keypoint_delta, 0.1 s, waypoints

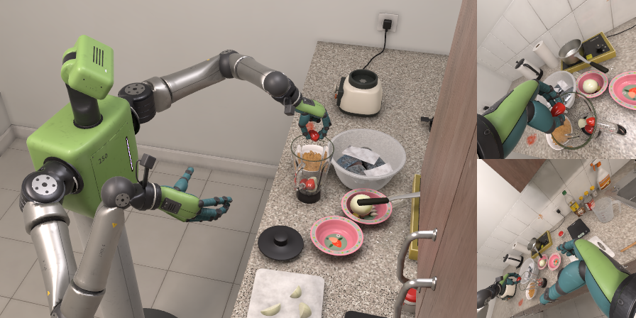R -90 948 1003, 51 29 81, 75 32 -58, 96, tips 15 -12 123, 21 106 124, 4 106 125, -13 107 122, -28 104 102. L 210 1131 1420, 8 100 -1, -99 8 -12, 23, tips 15 -28 124, 24 -66 125, 5 -67 125, -10 -43 56, -22 -41 51. Camera 1388, -1 65 76, 100 2 0

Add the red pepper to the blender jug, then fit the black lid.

L500539498513498501486500498t503476491i498514496m501513495r500501500l500500500
